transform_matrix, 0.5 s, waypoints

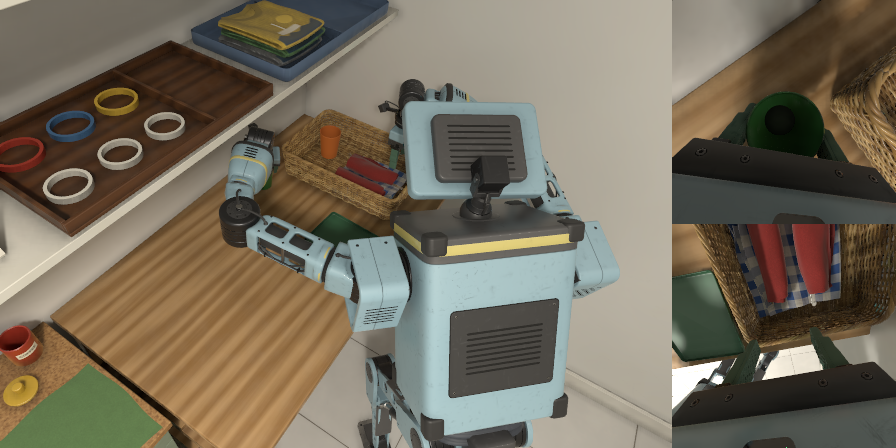R 524 47 1000, -1 0 -100, 74 -67 0, 70. L 669 449 862, 44 -1 -90, -3 -100 0, 73. Base. Camera -480 488 1867, 65 -17 -74, -18 -98 7
right matrix: 0.668 0.744 -0.008 0.524 0.744 -0.668 -0.004 0.047 -0.008 -0.003 -1.000 1.000; gripper: 0.070
left matrix: 0.900 -0.032 0.435 0.669 -0.028 -0.999 -0.015 0.449 0.436 0.001 -0.900 0.862; gripper: 0.073
base: 0.000 0.000 0.000

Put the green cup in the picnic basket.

right matrix: 0.664 0.747 -0.004 0.524 0.747 -0.664 -0.014 0.047 -0.013 0.007 -1.000 0.999
left matrix: 0.901 -0.032 0.433 0.669 -0.029 -0.999 -0.014 0.449 0.433 0.000 -0.901 0.912; gripper: 0.070
